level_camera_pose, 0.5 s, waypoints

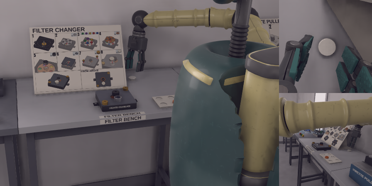R 2 650 1758, -10 98 -15, -82 0 57, 52. Base. Camera 717, 2 41 91, 100 -4 0
R501663690490598485418500557052 B500500500

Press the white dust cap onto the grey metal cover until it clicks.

R499673689490598486417500556052
